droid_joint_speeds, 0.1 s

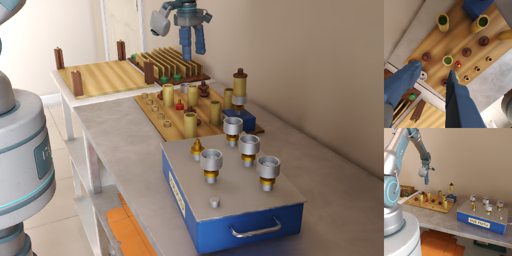R joints -31 43 80 0 56 -102, 583 333 183, 1 0 -100, -72 -69 0, 56. Torso joints 209. Base. Camera 456 -1042 572, 9 90 -43, 99 -10 -1

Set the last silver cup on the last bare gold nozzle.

[-0.33, 0.44, -0.55, 0.00, 0.10, -0.19, 0.38, 0.000, 0.000, 0.000, 0.00]
